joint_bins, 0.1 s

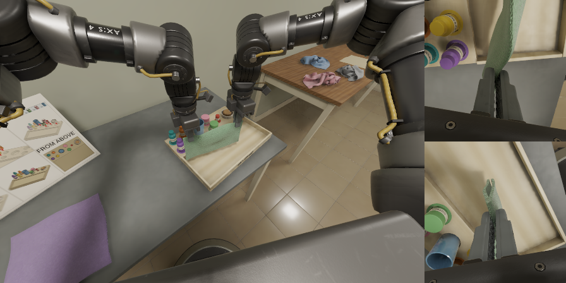R joints 120 23 -118 102 -70 24 64, 531 -196 174, 0 0 -100, -98 -21 0, 4. L joints 118 -2 -109 92 -68 27 108, 491 -8 173, 0 0 -100, -98 -22 0, 4. Torso joints 662. Base. Head -11 49. Camera 127 -16 555, 65 -13 -75, -20 -98 0

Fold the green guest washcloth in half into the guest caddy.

127 125 125 117 128 131 114 0 126 126 127 121 128 129 129 0 128 128 128 128 128 128
